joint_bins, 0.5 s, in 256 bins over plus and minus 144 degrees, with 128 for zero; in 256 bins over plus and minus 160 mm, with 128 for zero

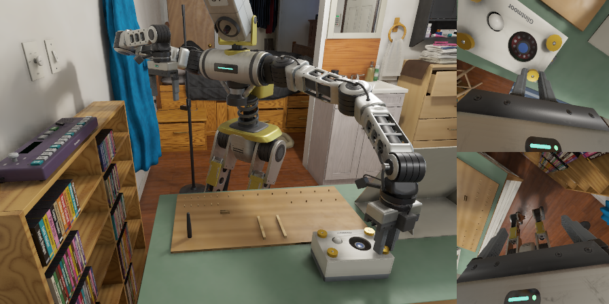R joints 110 41 -85 123 -67 96 -96, 320 -118 327, 0 0 -100, 0 -100 0, 110. L joints 69 73 -90 38 -78 73 -158, 355 684 84, 0 0 -100, -86 51 0, 23. Torso joints 417. Base. Camera 1013 748 569, -71 -58 -40, -63 78 0

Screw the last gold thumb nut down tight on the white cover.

128 128 128 128 128 128 128 255 128 128 128 128 128 128 144 88 128 128 128 128
